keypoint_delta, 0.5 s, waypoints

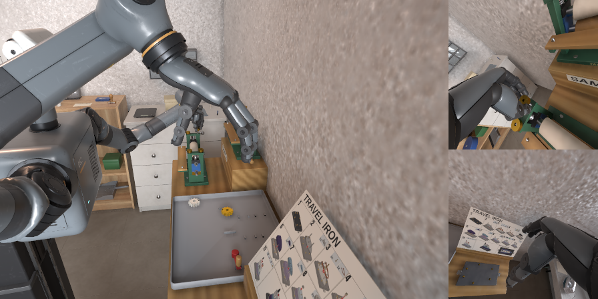R -18 185 405, 0 100 0, 98 0 -21, 96, tips 17 -13 122, 29 106 123, 6 107 125, -18 107 121. L -140 564 1420, 0 100 0, -37 0 -93, 17, tips 16 -30 123, 25 -64 124, 6 -64 124, -14 -43 56. Base. Camera 775, 0 44 90, 100 -1 0

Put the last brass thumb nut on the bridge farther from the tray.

Rt500500500r500500500 L499506498506499514495499487t501488496i500504499m500507498r500501501 B500500500
